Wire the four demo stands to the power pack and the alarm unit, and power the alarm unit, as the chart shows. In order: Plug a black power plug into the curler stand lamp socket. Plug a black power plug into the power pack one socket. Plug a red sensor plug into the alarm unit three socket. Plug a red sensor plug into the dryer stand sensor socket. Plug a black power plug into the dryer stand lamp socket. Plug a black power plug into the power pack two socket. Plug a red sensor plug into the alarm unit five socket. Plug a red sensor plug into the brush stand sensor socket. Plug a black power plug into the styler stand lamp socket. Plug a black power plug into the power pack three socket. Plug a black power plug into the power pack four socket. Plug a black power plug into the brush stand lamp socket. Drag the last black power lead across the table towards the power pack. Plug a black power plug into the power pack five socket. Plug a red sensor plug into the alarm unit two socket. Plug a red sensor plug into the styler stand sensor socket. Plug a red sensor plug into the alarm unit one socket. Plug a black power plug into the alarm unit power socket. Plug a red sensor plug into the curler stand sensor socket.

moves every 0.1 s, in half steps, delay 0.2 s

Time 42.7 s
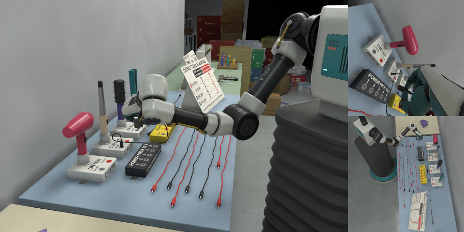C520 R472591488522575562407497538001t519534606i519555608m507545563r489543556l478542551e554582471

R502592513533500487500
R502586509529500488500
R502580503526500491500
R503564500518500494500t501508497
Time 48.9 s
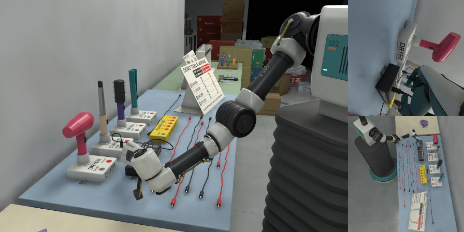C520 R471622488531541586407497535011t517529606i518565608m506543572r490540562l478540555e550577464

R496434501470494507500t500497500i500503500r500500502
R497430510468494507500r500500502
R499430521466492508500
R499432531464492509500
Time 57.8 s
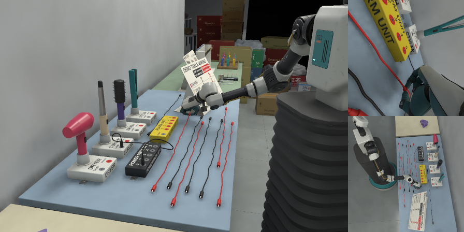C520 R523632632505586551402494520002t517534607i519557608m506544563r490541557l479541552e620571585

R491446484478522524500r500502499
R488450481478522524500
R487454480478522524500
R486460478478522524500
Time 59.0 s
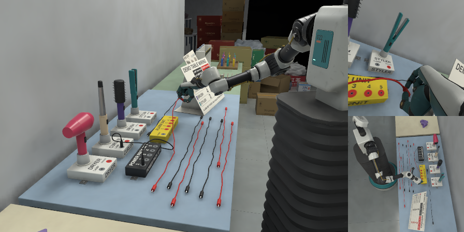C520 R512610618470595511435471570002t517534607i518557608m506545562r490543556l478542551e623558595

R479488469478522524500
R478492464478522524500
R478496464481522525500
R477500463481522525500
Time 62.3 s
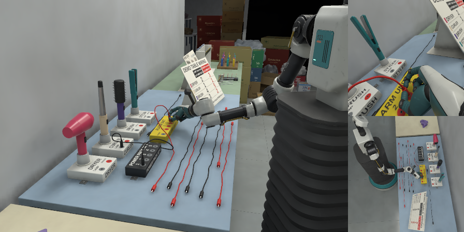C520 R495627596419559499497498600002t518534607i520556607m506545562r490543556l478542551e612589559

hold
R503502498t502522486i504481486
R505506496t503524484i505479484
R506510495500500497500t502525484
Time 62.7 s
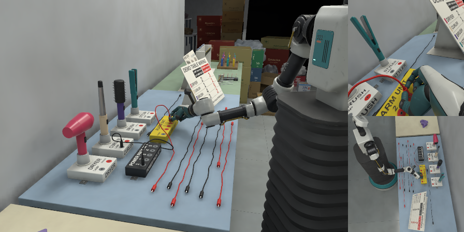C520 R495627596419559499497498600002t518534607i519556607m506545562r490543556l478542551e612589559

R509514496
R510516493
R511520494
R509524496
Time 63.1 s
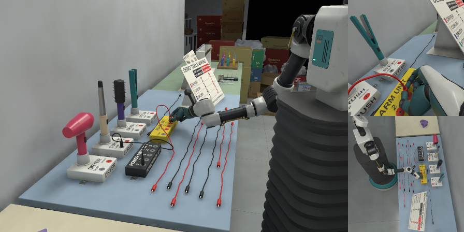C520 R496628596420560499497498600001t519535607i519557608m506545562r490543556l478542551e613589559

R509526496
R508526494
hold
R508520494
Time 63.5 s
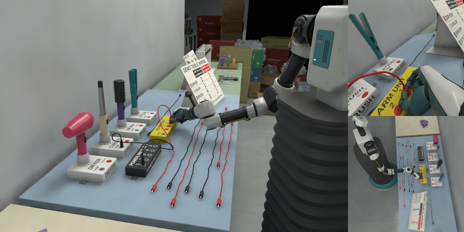C520 R496630596419559499497497600001t520535607i518557608m506545562r490543556l478542551e613589558

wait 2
R504508495
R500498497t500518488i504482488
R500496497t500507497i501493497
Rt500499500i500501500
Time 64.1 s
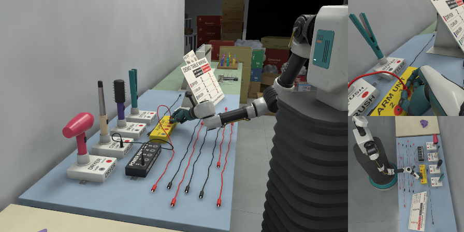C520 R496630596420560499497497600001t521536607i518558608m506545562r490543556l478542551e613589558

R504498495t500497500i500503500
R505496496t501495500i500505499
R506486498t499493501i499507499m500499505r500498504l500498504
R506474501t498496500i499505500m500498507r500499504l500499503
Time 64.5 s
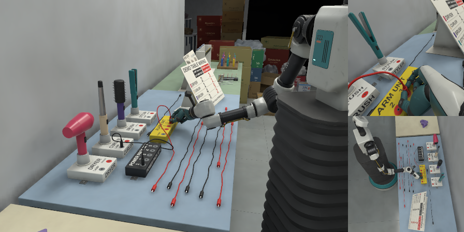C520 R496630595420560499497498600003t521534607i518559608m506545562r490543556l478542551e613589558

R507462500499500496500t497499499i499502500m500499508r500498507l501498506
R509450498500500490500m500500506
R509438496502494483500m500500505r500500503l500500503
R508430494503488478500r500500502l500500502
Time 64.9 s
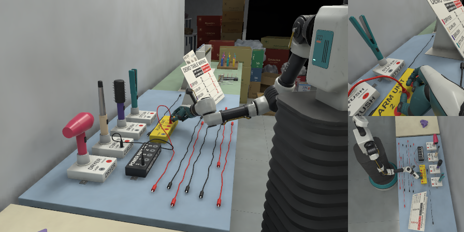C520 R498624596421562498497499600010t518529607i517565608m506543570r490541562l479540556e616588561

R507420490505484474500r500500502l500500502
R508416484505482471500t500499500i500501500
R506418475505480471500r500500501
R506420468505478471500r500500501
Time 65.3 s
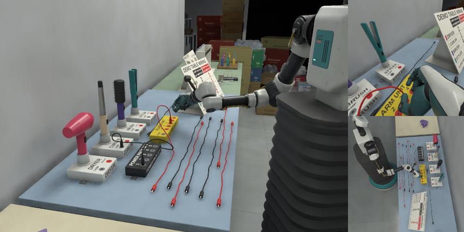C520 R500610594433574494488497599010t518530606i517565608m506543574r490540565l478539559e616583570

R507426457506476475500
R508430444505474481500
R508444428504474489500
R510462414502472496500
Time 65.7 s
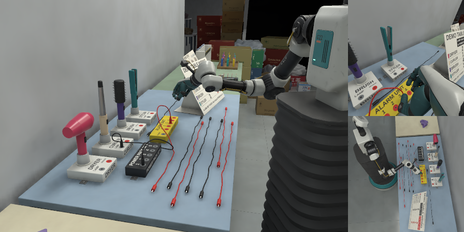C520 R502597588448584488474497596011t518529606i517566608m506543574r490540566l478539559e612579575

R512490406500470500500
R511516409498470501500
R510536420498472501500
R508544434500476500500
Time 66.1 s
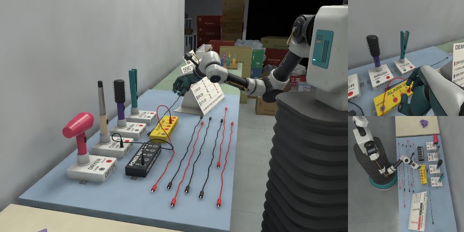C520 R505590569455587479452497588011t518529606i517566608m506543574r490540566l478539559e612585566

R504530462500484500500
R502512486
hold
hold
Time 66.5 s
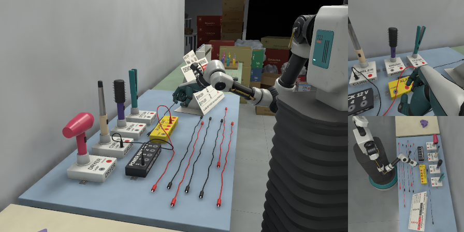C520 R506597558459587473441497580011t518529606i517566608m506543574r490540566l478539559e615589558

R500496497
B501502504
B505509516
B510519532
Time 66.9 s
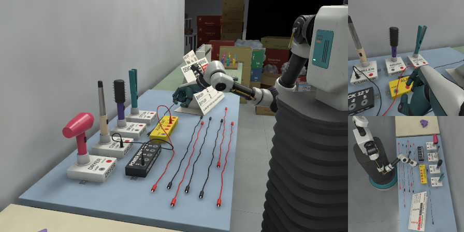C520 R506597558459587472440497580011t518529606i517566608m506543574r490540566l478539559e615589558

B515529548
B518536560
B520539565
B520540567
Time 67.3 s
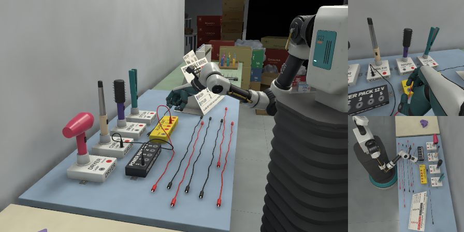C520 R498597539461587468433497574011t518529606i517566608m506543574r490540566l478539559e605590548

B519538563
B516532554
B512524541
B507515525
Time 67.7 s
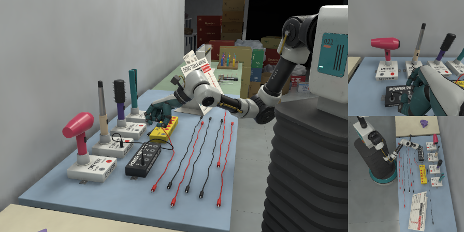C520 R482598493468587462420497560011t518529606i517566608m506543574r490540566l478539559e587589524

hold
hold
hold
hold
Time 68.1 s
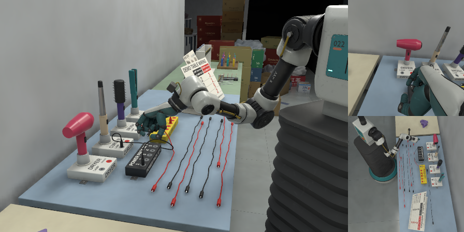C520 R479597473471587460415497553011t518529606i517566608m506543574r490540566l478539559e581589514

hold
hold
hold
hold
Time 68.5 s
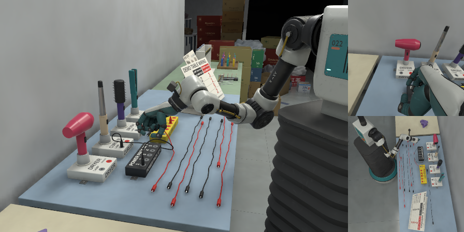C520 R479597474471587459415497553011t518529606i517566608m506543574r490540566l478539559e581589513

hold
hold
R515516476500494500500
R526540455500488500500
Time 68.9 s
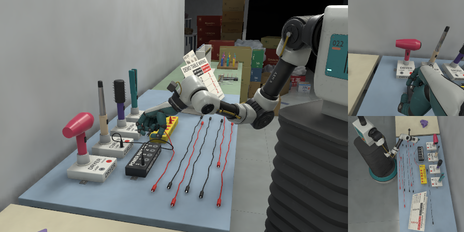C520 R479597474471587460415497553011t518529606i517566608m506543574r490540566l478539559e581589513

R525572456500480497500i500499500
R515594474500474497500
R509610488500470497500
R504608495499470498500
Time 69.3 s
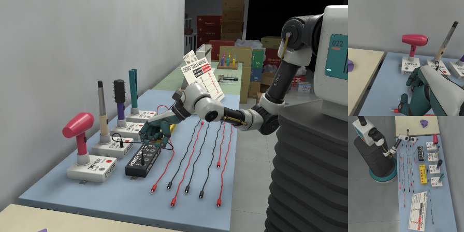C520 R483608467477587457410498544011t518529606i517566608m506543574r490540566l478539559e589593507

R503600498499474498500
R502586499499480498500
R500562497500488500500
R499540498
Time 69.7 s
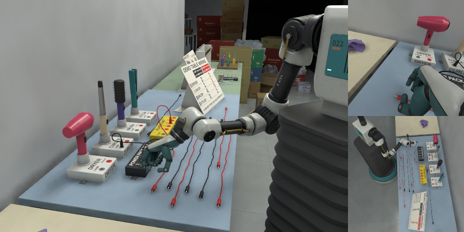C520 R485628466487587453404500527011t518529606i518565608m506543574r490540566l478539559e591593509

R502520499
hold
R500498500500500500500
hold
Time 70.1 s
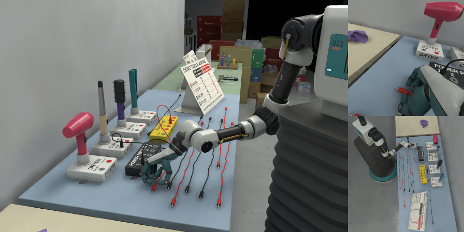C520 R485639465489587453402500522011t518529606i518565608m506543574r490540566l478539559e591593508

hold
R498506497
R495512496
R496514498502502499500
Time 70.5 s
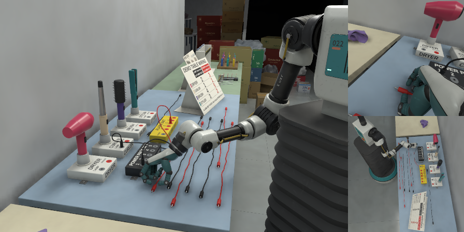C520 R485639466489587452402500522011t518529606i518565608m506543574r490540566l478539559e591593508

R500512500
R503508500
R502502499
hold
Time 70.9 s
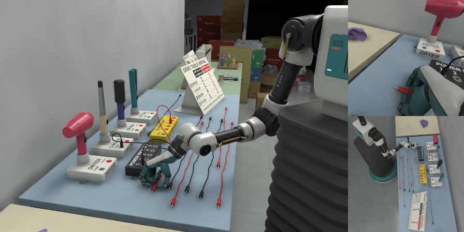C520 R484642466489588453403500523011t518529606i518565608m506543574r490540566l478539559e590594506

R502502499
Rt499505500i500495500
hold
hold
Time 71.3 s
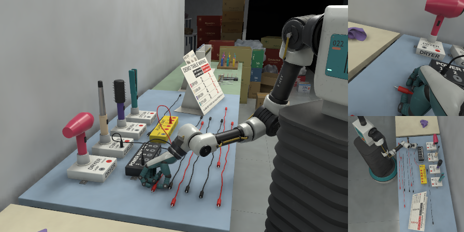C520 R484642466489588453403500522010t518529606i518564607m506543574r490540566l478539559e590594506

Ri501495500
hold
Rt500502501i501496501
Rt500499500i500499500
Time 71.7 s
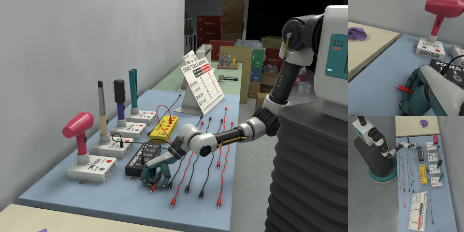C520 R484642466489588453403500523003t518533606i518559608m506543574r490540566l478539559e590594506

Rt500502499i500498499m500500499r500500499l500500499
Rt500504497i500495496m500500497r500500497l501500497
Rt500505497
Rt500506498i501494498m500500497r500500497
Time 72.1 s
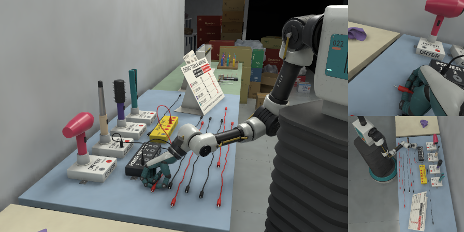C520 R484642466489588453403500523001t518534605i519557607m506543573r490540565l479539558e590594506

Rm500500497r500500497l501500498
Rm500500497l500500498
Rm500500497r500500497l500500498
Rm500500497r500500497l500500498
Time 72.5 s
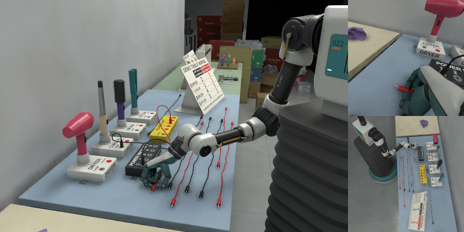C520 R484642466489588453403500523000t518535605i519557607m506544569r490540561l479539555e590594506

hold
R502494499t501510495i502491495m500500497r500501498l500501498
R499482498t502514493i503487493m500501498
R499464498503498500500t501512494i502489494m500501498r500501498
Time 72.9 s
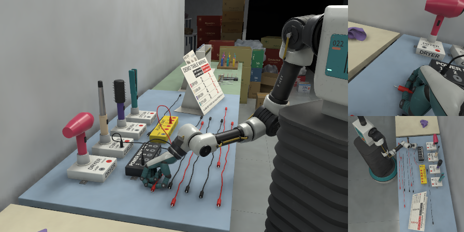C520 R484642466489588453403500523000t518535606i519556607m507544566r490540558l479540553e590594506

R499448498508498501500t501509496i502492496m500501498l500501499
R496432498516496501500t500507497i501493497r499501499
R490412500527494502500t501507497r499501499l500501499
R485404504534492502500t501508496i501492496
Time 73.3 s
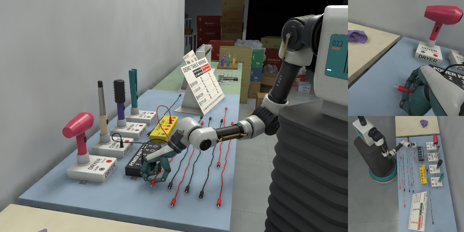C520 R483632466490590458402499521001t518535606i519556608m507545563r490541557l478541552e589593507

R482406506537492502500t502510495i502490495r500501499
R479412509538490501500t501512494i502489494
R476418511538490501500t502513493i503488493
R472424513538492501500t502515492i503487491r500501500
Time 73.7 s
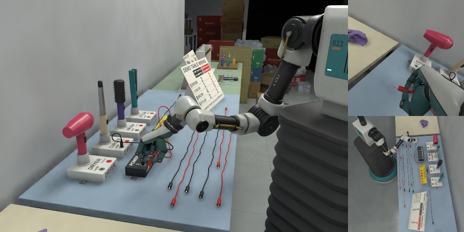C520 R480614469490598481401492514001t518535606i519556608m507545563r490542556l478542551e581593502

R469430516538492501500t501510495i502490494
R466436518538490501500t501508496i502492496
R463442523537490502500t501507497i501494497
R458448527537492502500
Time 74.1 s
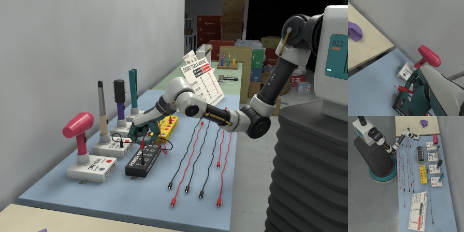C520 R474601473490599504401489506000t518535606i519556608m507545563r490543556l478542551e572591496

R455454529538492504500i501493496
R453464531537492502500t501508496
R449474536537492502500t501509495i502491495
R446486538538490504500t501511494i502490494
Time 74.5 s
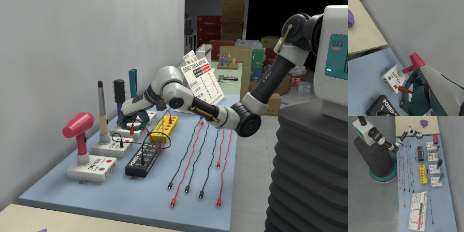C520 R463591480487594533401488496001t518535606i519556608m507545563r490543556l478542551e560586489

R445500539538490504500t501512494i502489493
R446516538538492504500t502514493i503487492
R449530539538492504500t502515492i503486491
R454546535538490504500
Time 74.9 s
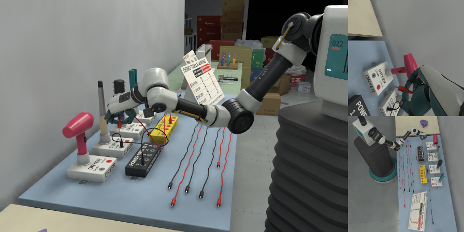C520 R453590489483583553401488487000t518535606i519556608m507545563r490543556l478542551e555583488

R459558531538490504500
R467572525537490502500
R475582519535490503500
R482582513534492505500
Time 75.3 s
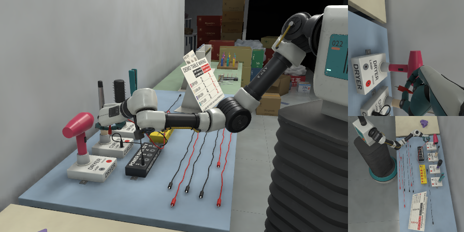C520 R442602497478563574403493477000t518535606i519556608m507545563r490543556l478542551e552581486

R490580507528492504500
R497566500520494503500
R502548499508496501500
R502526499503498500500t502513493i503487492
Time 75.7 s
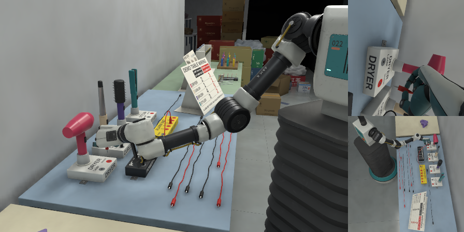C520 R438618500474547584404497472000t518535606i519556608m507545563r490543556l478542551e550580483

R503510500t501508496i502491495r500500499
Rt500506497i501493496
hold
hold
